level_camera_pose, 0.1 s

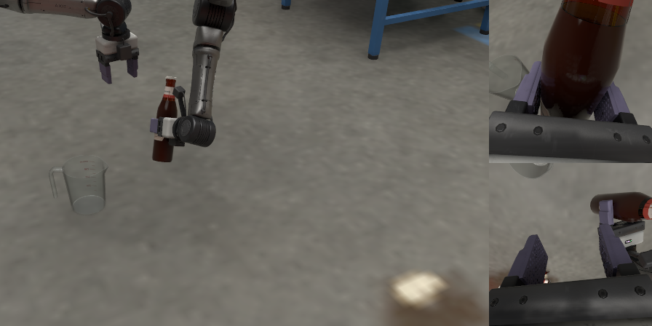R -304 670 1414, -1 100 0, 79 1 61, 63. L -196 842 1444, -59 35 73, 81 33 49, 57. Base. Camera 1109, 2 55 83, 100 -4 0
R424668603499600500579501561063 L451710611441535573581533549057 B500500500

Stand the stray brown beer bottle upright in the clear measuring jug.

R424668618500600500577500564063 L443710619433527570574526561048
